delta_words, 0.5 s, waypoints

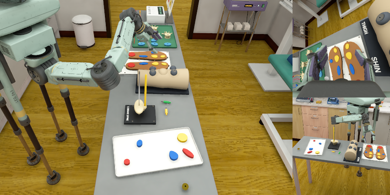R 74 627 1120, 59 75 29, -17 47 -87, 80. Base. Camera 798, 2 68 73, 100 -3 0

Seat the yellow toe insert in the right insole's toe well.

done
